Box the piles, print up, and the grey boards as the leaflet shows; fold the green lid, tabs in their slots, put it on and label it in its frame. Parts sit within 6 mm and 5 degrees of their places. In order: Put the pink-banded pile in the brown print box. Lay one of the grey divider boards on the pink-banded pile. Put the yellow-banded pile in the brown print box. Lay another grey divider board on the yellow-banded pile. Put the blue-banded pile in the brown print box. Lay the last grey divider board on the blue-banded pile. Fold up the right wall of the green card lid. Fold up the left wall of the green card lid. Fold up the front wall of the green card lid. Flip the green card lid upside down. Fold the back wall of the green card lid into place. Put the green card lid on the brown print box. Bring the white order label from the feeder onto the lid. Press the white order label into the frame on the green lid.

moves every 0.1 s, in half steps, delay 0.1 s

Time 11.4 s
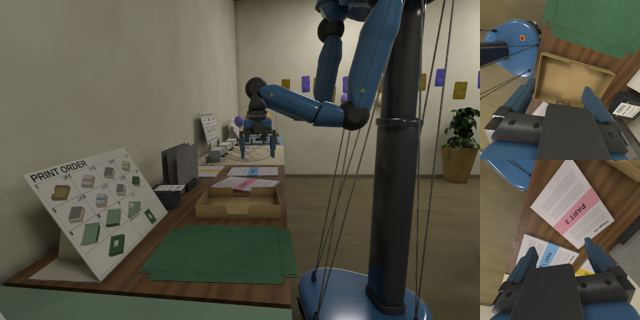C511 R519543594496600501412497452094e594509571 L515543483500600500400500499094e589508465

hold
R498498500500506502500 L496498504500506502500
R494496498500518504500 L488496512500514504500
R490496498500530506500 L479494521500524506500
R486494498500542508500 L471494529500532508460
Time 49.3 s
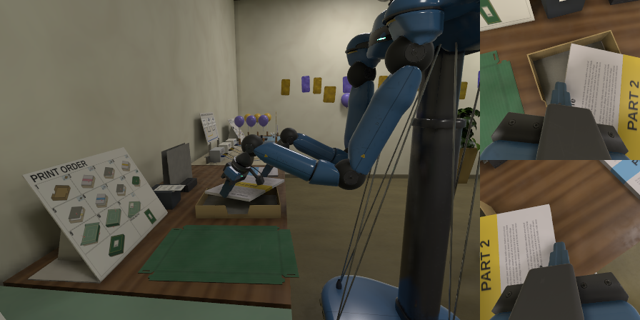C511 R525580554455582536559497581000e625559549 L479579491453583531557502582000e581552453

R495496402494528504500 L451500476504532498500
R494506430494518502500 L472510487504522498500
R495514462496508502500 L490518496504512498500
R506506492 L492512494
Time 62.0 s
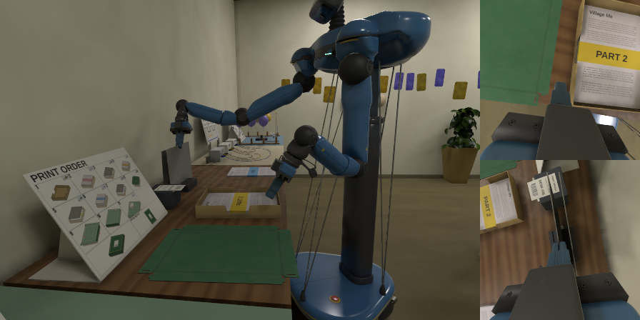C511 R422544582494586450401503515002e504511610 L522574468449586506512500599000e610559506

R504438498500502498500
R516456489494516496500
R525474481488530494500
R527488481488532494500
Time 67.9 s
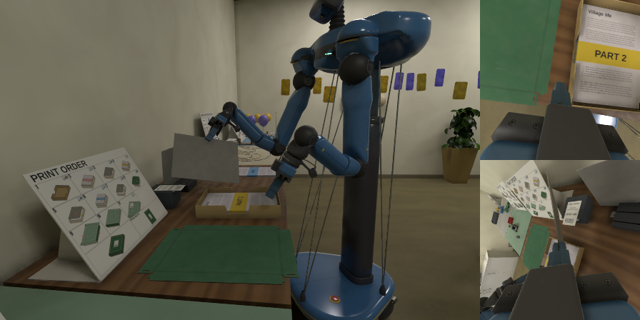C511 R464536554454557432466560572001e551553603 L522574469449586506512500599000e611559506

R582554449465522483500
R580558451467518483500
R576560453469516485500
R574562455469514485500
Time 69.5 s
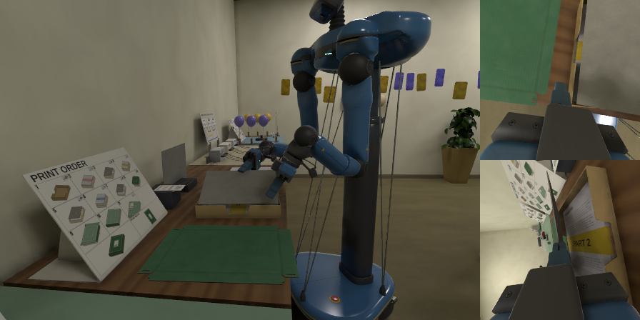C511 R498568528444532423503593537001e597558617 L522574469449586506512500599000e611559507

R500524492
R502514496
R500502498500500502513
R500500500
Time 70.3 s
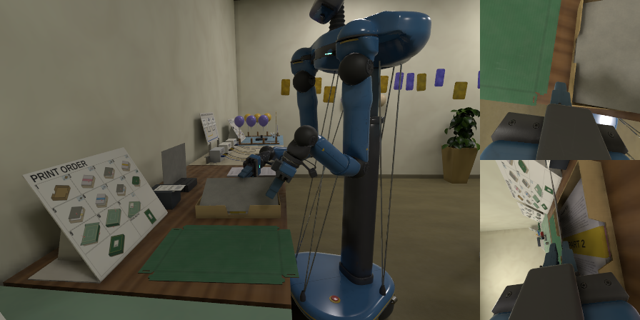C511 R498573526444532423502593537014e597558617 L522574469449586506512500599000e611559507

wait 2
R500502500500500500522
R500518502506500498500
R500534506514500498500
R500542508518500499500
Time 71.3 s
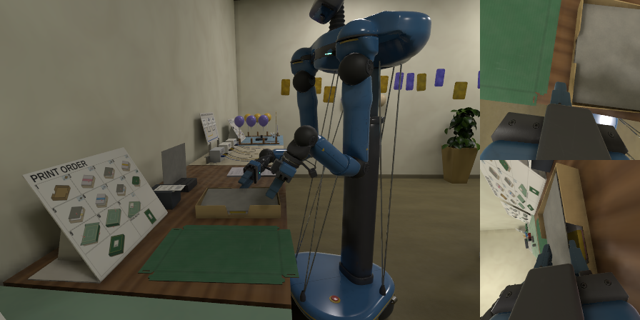C511 R499583530445543428504587549036e597558617 L522575469449586506512500599000e611559507

R503500536
R501500522
hold
R500500500
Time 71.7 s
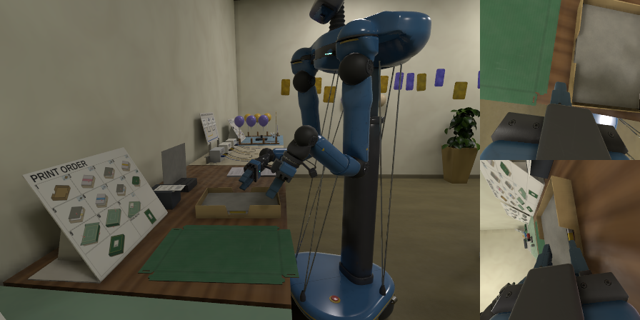C511 R499584537445543429503587550036e601558618 L522574469449586506512500599000e611559507

hold
R500496502 L498500504
R500478506 L489500522
R500458514502500500500 L478502543500500498500
R499454530510500502500 L464504563502500496500
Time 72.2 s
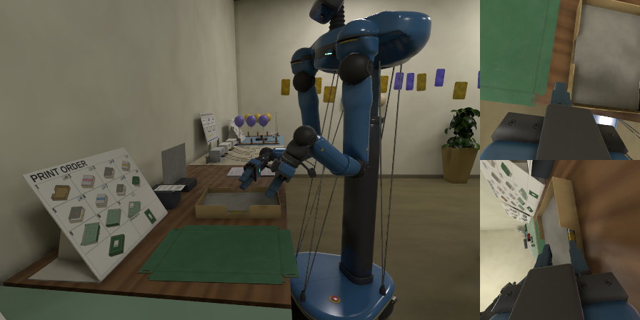C511 R499582537445543429503587549036e601558618 L521575471449586506512500599000e611559506

R494460550522500505464 L455506580502500496500
R488478570534500507500 L451508586502498496500
R487494585542500507500 L451506590502498496500
R485506593548500506500 L451506590500500498500
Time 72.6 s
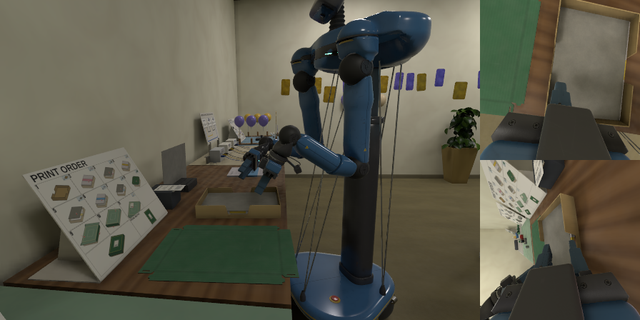C511 R498574548443552436501578563036e604557617 L512576487452587506511499599000e609560504

R483514599552502504500 L449506590
R484516603554502500500 L449506590
R484516605552504496500 L449506590500500500500
R484516603550508494500 L447506588
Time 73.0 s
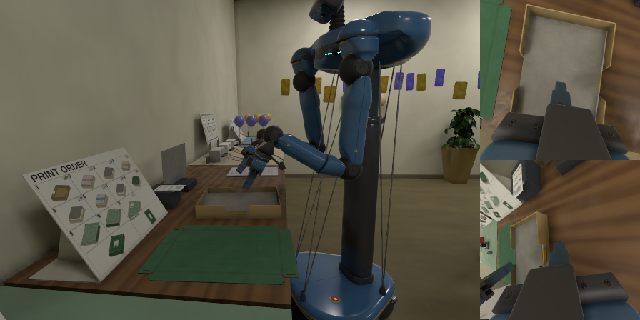C511 R495576569442570459499550587000e603558614 L502578507453588506511499599000e602560503

R486514601548508492500 L447506588500502502500
R487512593544508490500 L449506588500502504500
R491510580538510489500 L453504582500502504500
R492508562530508489500 L462502565502502504500
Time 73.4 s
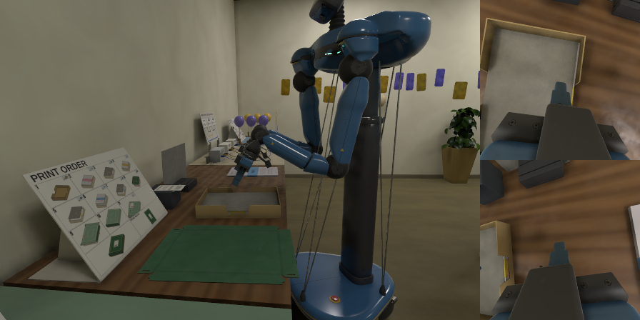C511 R493579590445583489506517598000e598559611 L490579527452588505511500599000e590558506

R496506546522506491500 L474502547502502504500
R497502526512504496500 L487500524
L496498506
L500500500
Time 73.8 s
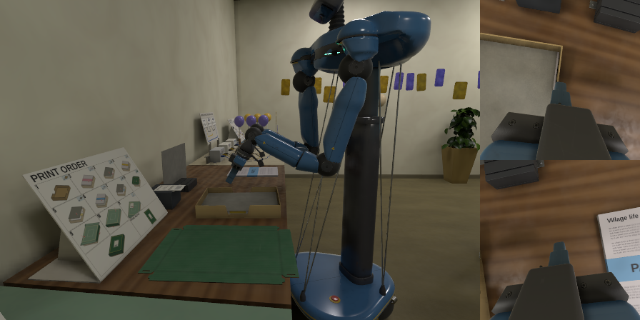C511 R492580601450587505511501599000e594559610 L484580538450587506512500599000e584557510

hold
hold
B498497500
B495492500
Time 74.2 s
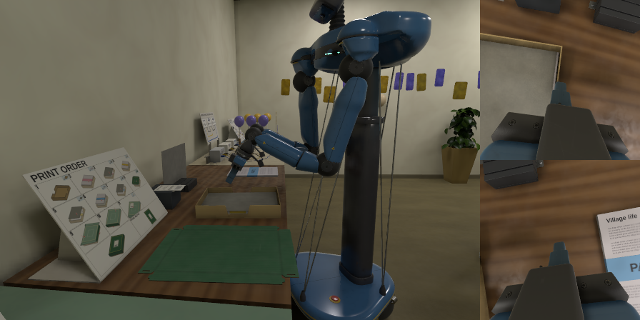C511 R492580601450587505512501599000e594559610 L484580538450586506512500599000e584557510

L502498502 B492486500
B489480500
B486475500
B483471500
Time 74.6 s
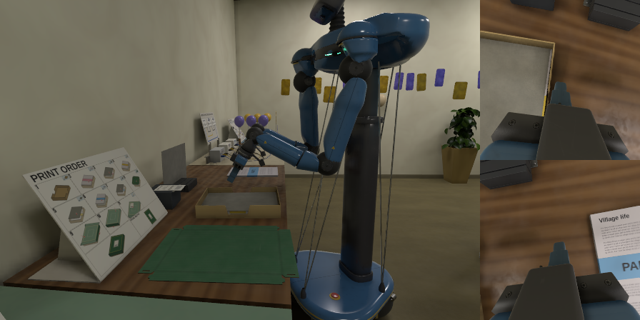C511 R494580607450587506512500599000e596559616 L486580543450586507512500599000e587557516

B481467500
B479463500
B478460501
B476457501
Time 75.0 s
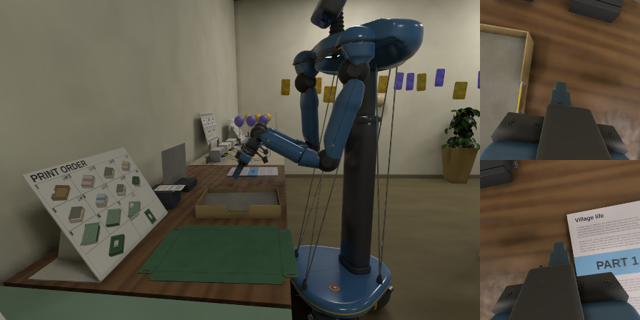C511 R499580623450587505512500599000e601559632 L492580559450586506512500599000e592557532

B475456500
B474455500
B475455500
B475456500
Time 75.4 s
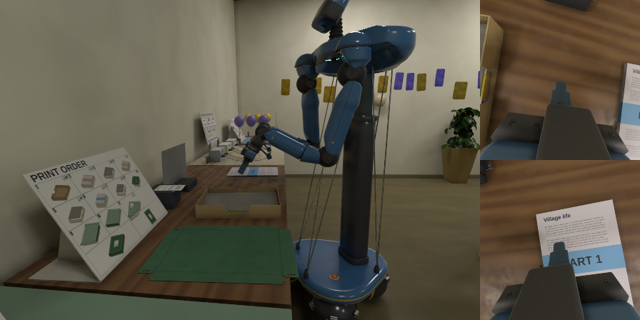C511 R506580644450587505511501599000e608559653 L499580581450586506512500599000e599557553

B476458500
B477460500
B479462500
B480465500
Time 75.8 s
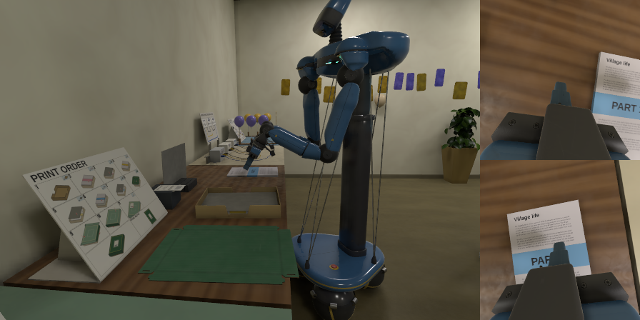C511 R513580664450587505511501599000e615559673 L506580601450586506512500599000e606557573

B483470500
B486475500
B489480500
B491485500
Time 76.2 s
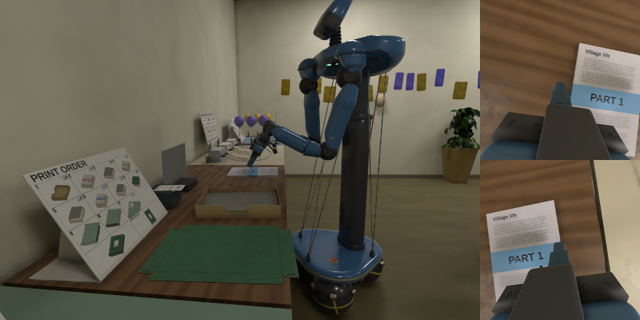C511 R518580680450587505511501599000e620559688 L511580616450586506512500599000e610557588

B494491500
hold
hold
hold
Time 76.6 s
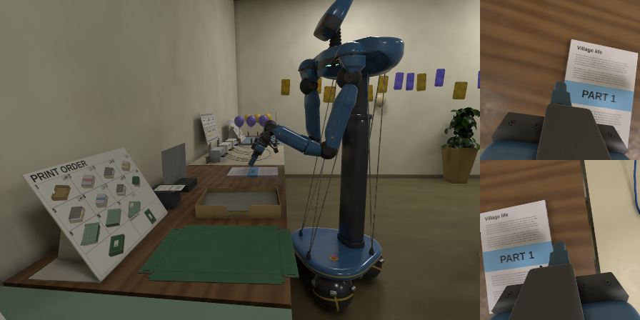C511 R519580684450587505511501599000e622559693 L512580621450586506512500599000e612557593

hold
hold
hold
hold
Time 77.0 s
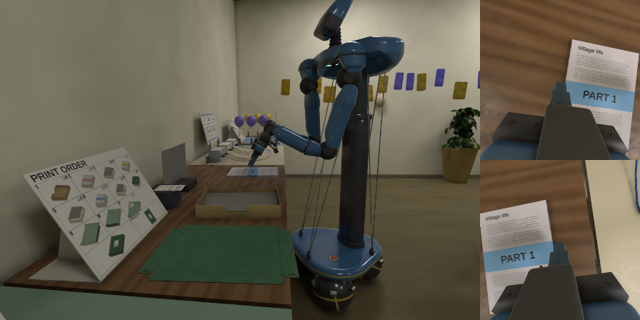C511 R519580684450587505511500599000e621559693 L512580621450586506512500599000e612557593

hold
hold
hold
hold
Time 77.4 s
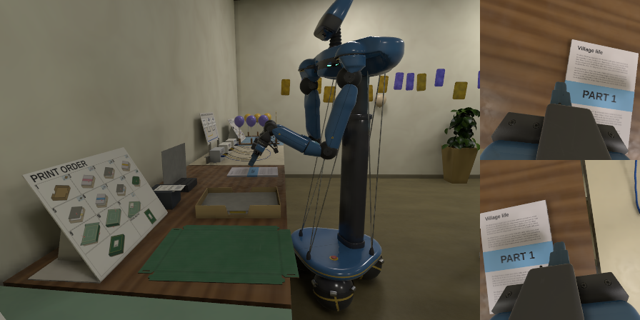C511 R519580684450587505511500599000e622559693 L512580621450586506512500599000e612557593

R502520498 L502520500
R502540494 L502540498
R504550492 L502550498
R504552492 L502552500
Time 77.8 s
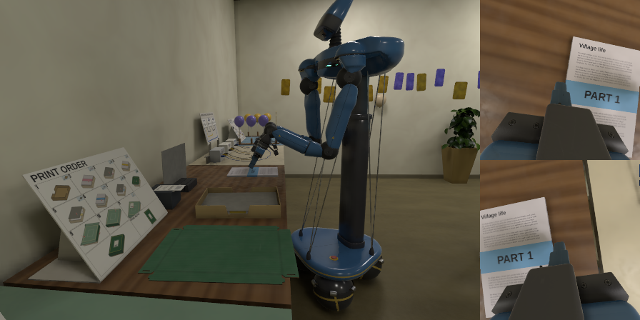C511 R519584683450587505511501599000e623559693 L512584621450587506512500599000e614557592

R502546494 L502548502
R500538496 L502538504
R500522490 L502522510
R499506484 L502506514
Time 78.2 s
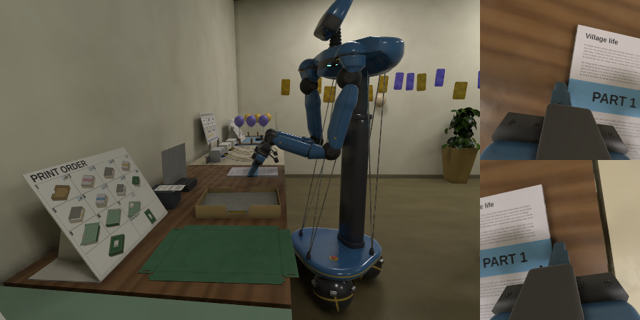C511 R520595682450587505511500599000e626559694 L513595621450587506512500599000e616558592

R499500482 L501498516500498500500
R499498484 L501500518
R500498488
R498496488 L502496514502502500500
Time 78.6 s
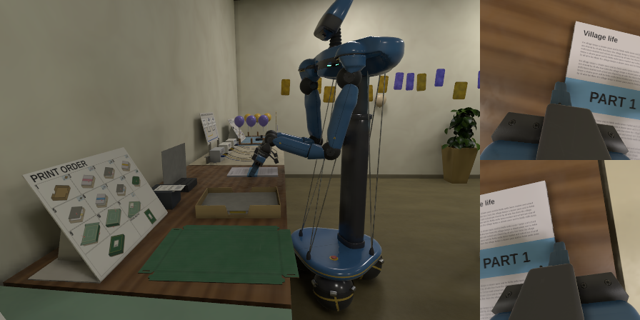C511 R520596679450587507512499599000e625559695 L513596623450586504511501599000e616558592

R498478488 L502478512
R498456488 L500456512
R500440488 L498440514
R500434490496502502500 L494434514506506500500
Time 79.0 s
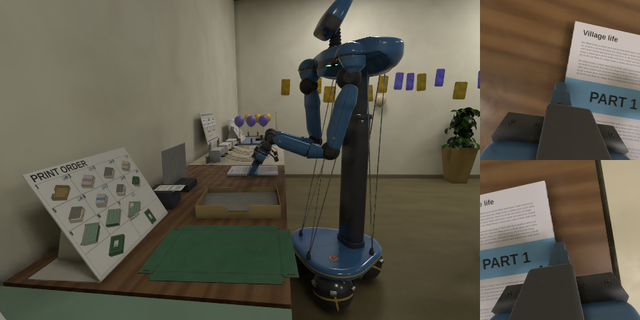C511 R519592679451587507512499599000e624559695 L513592623450587503511502599000e615558593

R502442490496512502500 L479442519506516500500
R504456492496522502500 L463458523504526500500
R504474490496526502500 L455474528504532500500
R502488488496528502500 L455488528506532500500
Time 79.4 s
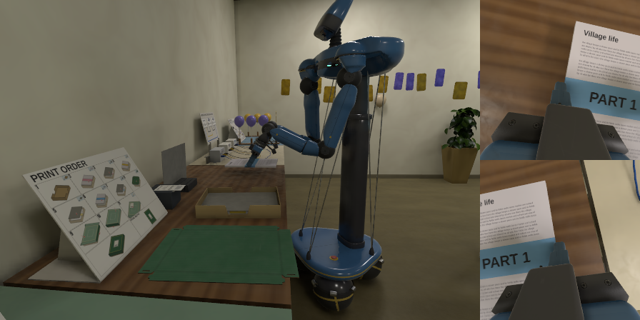C511 R521581680452587513522498598000e620559694 L508581624451587508520502598000e608556594

R502494488496524502500 L461494527506528500500
R502494488494518502500 L473494525504524500500
R500494490494510502500 L489494520
L499496516506506500500
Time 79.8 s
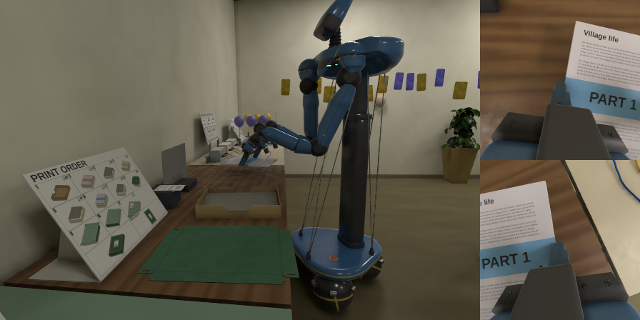C511 R522580679455587522540498592000e617559694 L499580628454587517539502592000e600553596

hold
hold
B500501501
B504506505
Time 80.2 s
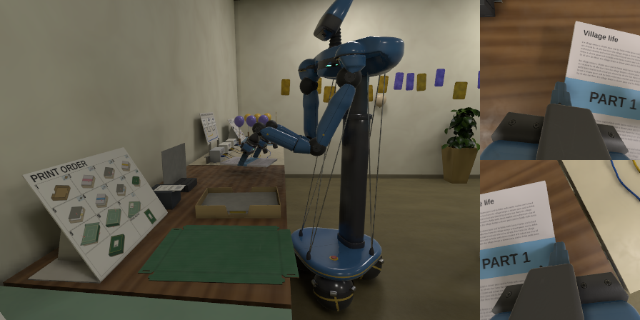C511 R522580680455587522542498591000e617560693 L499580628454587519540502591000e599552596

B510514512
B516525520
B521534529
B526543536
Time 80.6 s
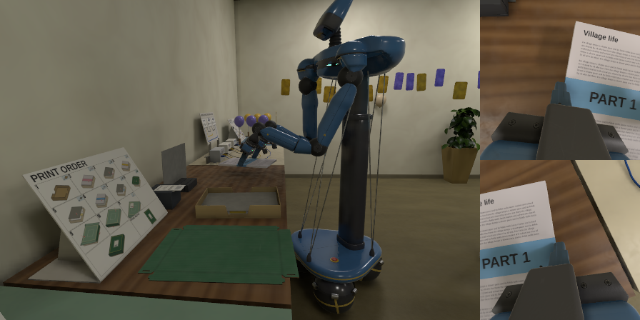C511 R518580670455587520539499592000e613559686 L497579618453587516537503593000e598552588

R495494482 B530549540
B532552543
B533554545
B532554545
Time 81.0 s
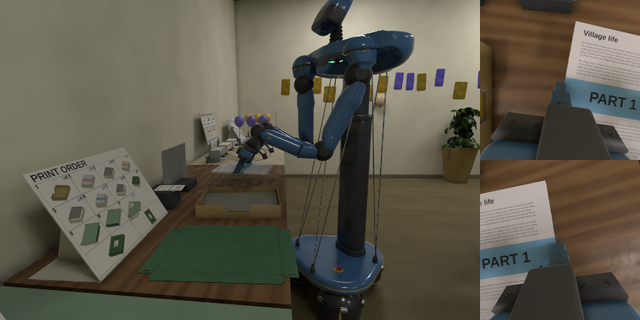C511 R508580630453587515527498596000e600560659 L493580576451587511526502597000e597552560

B531552544
B529547540
L504494514 B525540534
B520532527
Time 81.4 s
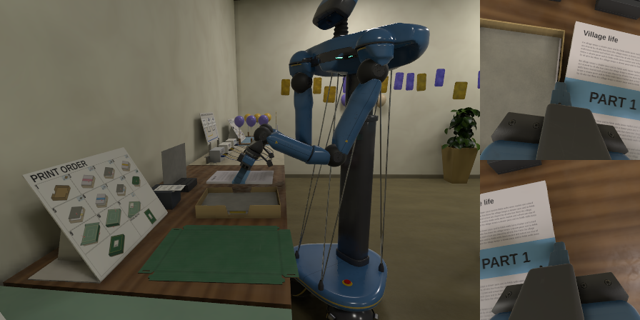C511 R502580587451587509514498599000e589560628 L494580531450587505513502599000e600553529

B515523520
B508512511
hold
L501494520
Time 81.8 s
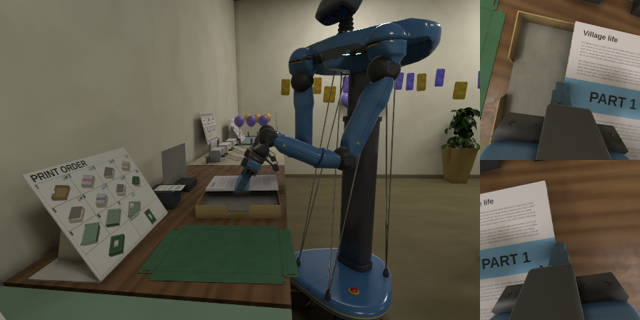C511 R502580566451587506508498600000e586560613 L498580510450587502506501600000e603553515

hold
hold
hold
hold
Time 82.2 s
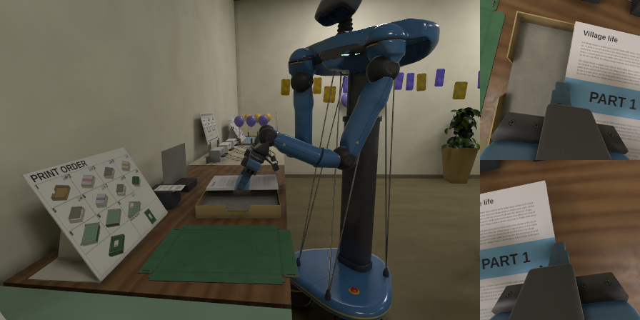C511 R502580568451587506508498600000e586560613 L498579512450587501506502600000e603553515

hold
hold
hold
hold
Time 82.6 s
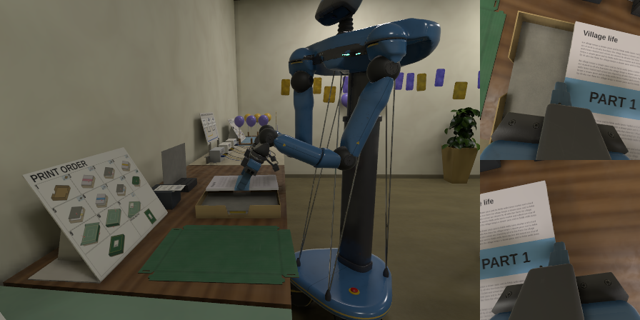C511 R502580567451587506508498600000e586560613 L498579511450587502506502600000e603553515

hold
hold
hold
R497494464 L498496488
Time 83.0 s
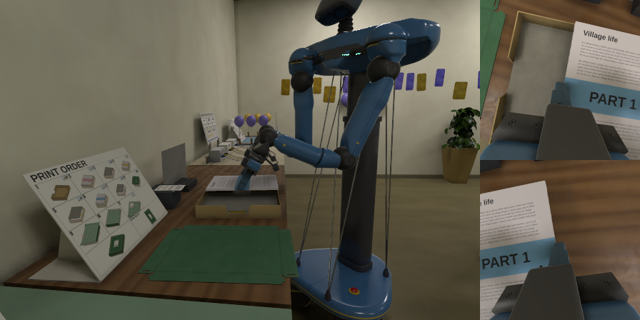C511 R502580567451587506508498600000e586560613 L498580511450587502506502600000e603553515

R494494436 L495496460
R491494418496500502500 L492498442
R491496410 L492500434
R491494408 L492500432
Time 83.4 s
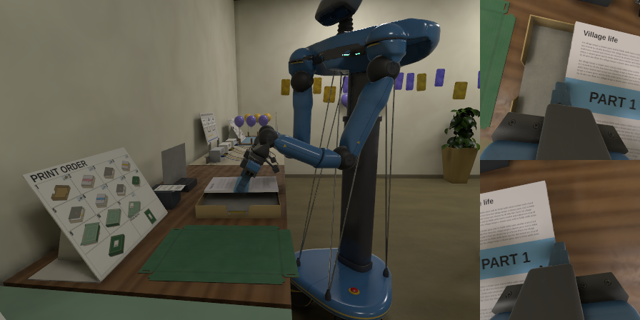C511 R501580558450587506509498600000e580560608 L496579502450586502506502600000e601552512

R491494412 L492498436504504502500
R493496418 L492498442
R493500426 L494502450
R496510448 L495514472
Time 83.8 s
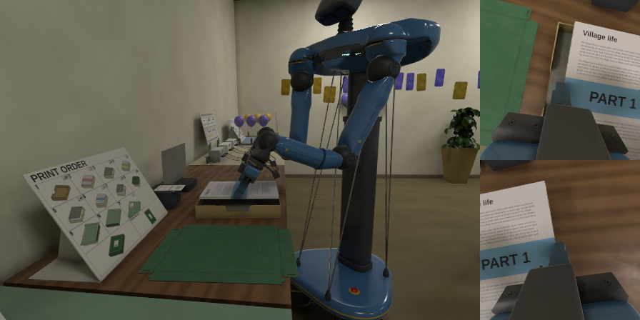C511 R499580542450586507509497600000e573558597 L494580485449586502507502600000e598549506

R497522470 L498528494
R499528482 L500532506
R502526488 L502530512
R502514488 L502516514
